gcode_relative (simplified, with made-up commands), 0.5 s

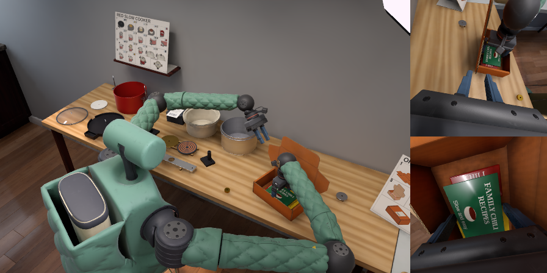R 730 -143 35, 0 0 -100, 100 7 0, 106. L 793 63 210, 5 -69 -72, -100 -7 0, 29. Base. Camera -215 -872 1289, 45 65 -62, 81 -58 -2

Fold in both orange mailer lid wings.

T1 G91 G1 X-9.5 Y-3.3 Z76.4 A0.0 B0.0 C0.0 S58.0
